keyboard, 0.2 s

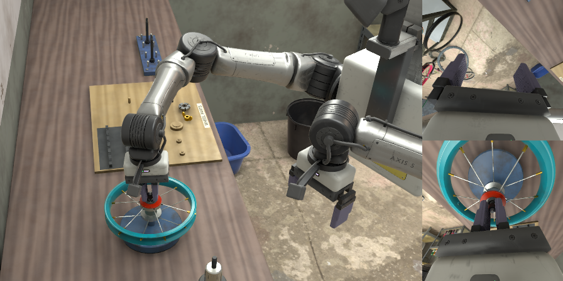R -103 852 940, 7 100 0, -100 7 -3, 14. L 230 690 748, 0 100 0, -64 0 77, 94. Base. Camera 1830, 3 60 80, 100 -5 0

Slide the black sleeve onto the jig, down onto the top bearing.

R> d2 f1 w1 j3 x14
